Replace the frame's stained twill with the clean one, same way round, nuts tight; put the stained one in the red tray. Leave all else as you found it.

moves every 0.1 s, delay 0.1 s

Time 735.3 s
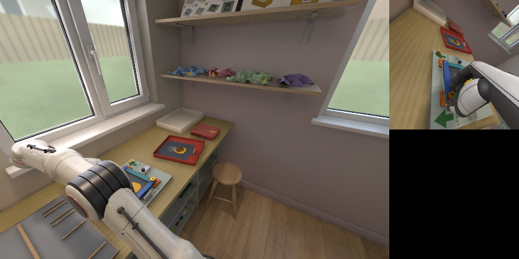C529 R382643376501600500578500562037t522537677i534596678m509596678r486557593l470555585e452562305

R502499499500460501500
R501498499500459501500
R501498500501457501500
R502498500501456501500
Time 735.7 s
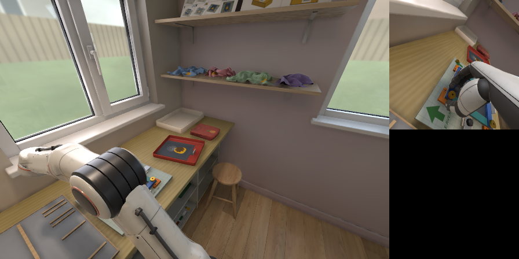C529 R382643376501600499528500596037t522537677i534596678m509596678r486557594l470555585e467548298

R502498499500457502500
R502497500500464502500
R502498500500470502500
R502498500500472502500
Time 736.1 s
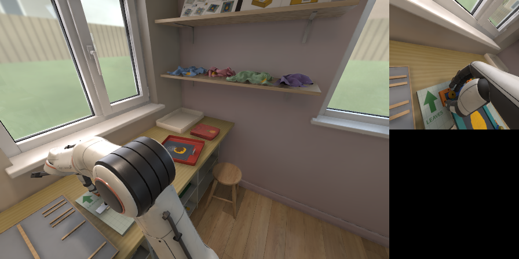C529 R382643376501600500469501595037t522537677i534596678m509596678r486557594l470555585e479542295

R502498501500473501500
R502498501500477501500
R502499501500480501500
R502498501500482501500
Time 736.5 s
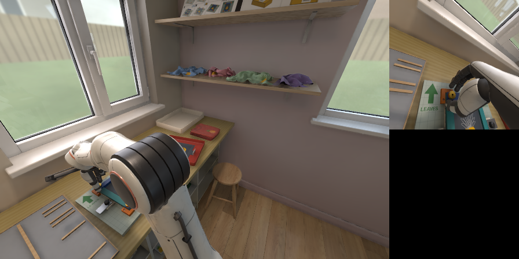C529 R382643376501600500436501577037t522537677i534596678m509596678r486557594l470555585e483541295

R502498501500482501500
R502499501499481501500
R502499501499481501500
R501499501499480501500
